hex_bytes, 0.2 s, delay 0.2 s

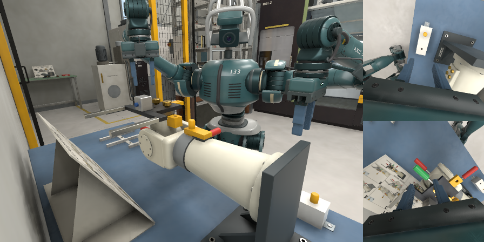R -125 69 636, 0 100 0, 99 0 14, 44. L 286 174 438, -1 100 0, -75 0 -66, 44. Base. Camera 417, -1 32 95, 100 4 0

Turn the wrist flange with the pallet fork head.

8257F88647FC7FE6289A5800800800800800800993800800800
